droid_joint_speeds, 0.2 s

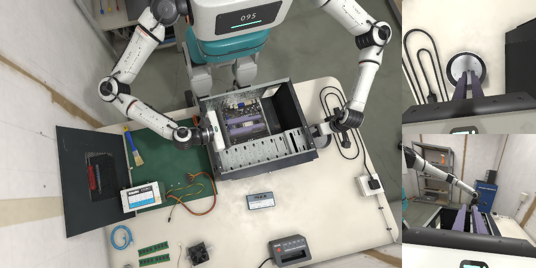R joints 52 52 -56 104 -39 49 -73, 444 -29 1046, -1 99 -14, 100 1 0, 18. L joints 61 47 -78 80 -108 77 32, 503 319 731, 0 0 -100, 0 -100 0, 12. Torso joints 344. Base. Camera 609 -259 1802, -22 5 -97, 24 97 -1

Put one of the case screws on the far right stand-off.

[0.00, 0.00, 0.00, 0.00, 0.00, 0.00, 0.00, 0.86, -0.06, -0.07, 0.00, -0.17, 0.02, -0.10, -0.10, 0.90, 0.000, 0.000, 0.000, 0.00]
